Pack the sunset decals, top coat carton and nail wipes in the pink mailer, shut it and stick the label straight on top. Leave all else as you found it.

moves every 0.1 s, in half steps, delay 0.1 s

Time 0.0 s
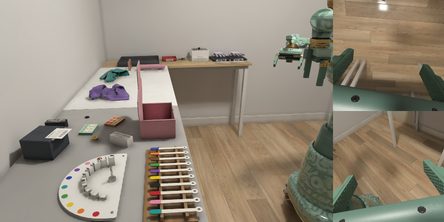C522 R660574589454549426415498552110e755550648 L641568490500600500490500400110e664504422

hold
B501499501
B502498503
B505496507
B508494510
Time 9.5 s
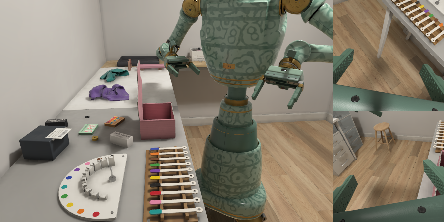C522 R523566530548531418415494448110e508551647 L585573444447565446428500570110e685538491

R503452452468516479500e466496479
R489468453476524478500e464496477
R477488457485530481500e464494477
R465514461498534484500e467492477
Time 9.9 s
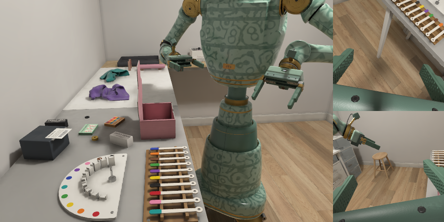C522 R525557520542506409409496458110e500550642 L585573444447566446428500570110e685539491

R458540469510536490500e467490477
R454564480522536496500e467488480
R457580493530534499500e468486482
R459590506535528503500e471484485
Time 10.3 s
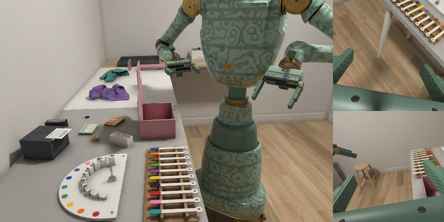C522 R516564513519508402402504481110e494549637 L585573444447566446428500570110e685539491

R464590515536524505500e475486487
R472582522536518507500e479486489
R478568524531514507500e483488491
R486548521522508506500e485492494
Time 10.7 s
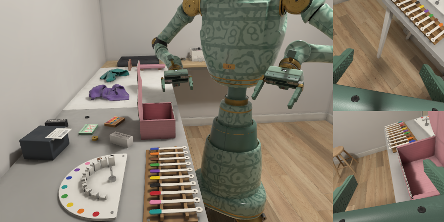C522 R508584516500535406400502501110e488545634 L585573444447565446428500570110e684538491

R491526512512504503500e492496496
R496510505
hold
hold
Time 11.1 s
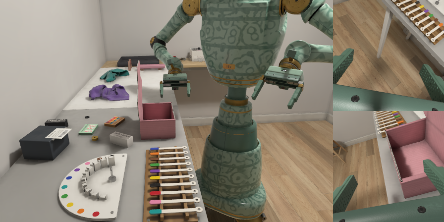C522 R507589518496542409400500504110e487545634 L585573444447565446428500570110e685538491

hold
hold
R485504504504504502500
R469510509508510501495
R445522520516516501500
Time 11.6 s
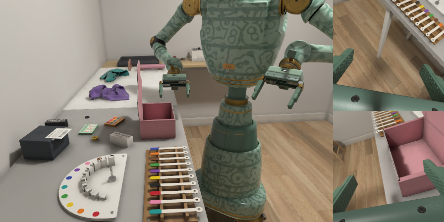C522 R505590519494544410400499506110e487544634 L585573444447565446428500570110e684538491

R423532532523520500490
R412536543528522501500
R408534548530520499493
R404530547529516498500
